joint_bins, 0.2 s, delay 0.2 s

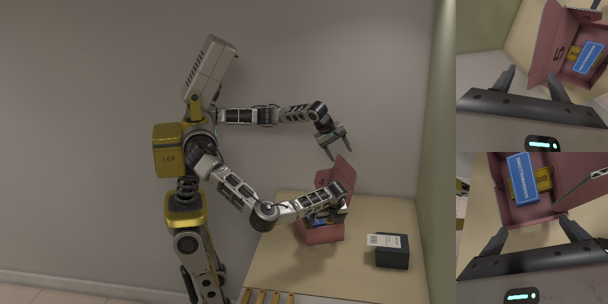R joints 49 42 -52 78 88 -80 -69, 495 -193 903, -3 50 -86, 100 6 0, 105. L joints 84 -3 -65 61 47 -95 -32, 594 -36 1108, 46 3 -89, -88 -5 -46, 65. Torso joints 474. Base. Camera 47 -1762 1897, 6 92 -39, 99 -9 -6

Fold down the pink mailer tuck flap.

126 124 127 120 126 131 121 243 124 126 126 117 124 137 126 152 128 128 128 128
